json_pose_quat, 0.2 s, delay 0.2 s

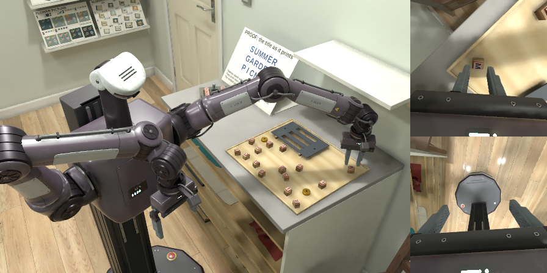R 306 -30 229, 0 0 -100, 0 -100 0, 110. L 474 685 56, 1 0 -100, -87 -49 0, 30. Base. Camera 827 -408 1004, -57 55 -62, 72 70 -4
{"right": {"position": [0.306, -0.030, 0.229], "rotation": [0.001, 1.000, 0.000, -0.001], "gripper": 0.110}, "left": {"position": [0.474, 0.685, 0.056], "rotation": [0.001, -0.864, 0.503, -0.003], "gripper": 0.030}, "base": [0.000, 0.000, 0.000]}

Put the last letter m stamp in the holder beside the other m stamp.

{"left": {"position": [0.475, 0.687, 0.049], "rotation": [0.004, -0.867, 0.499, 0.003]}}
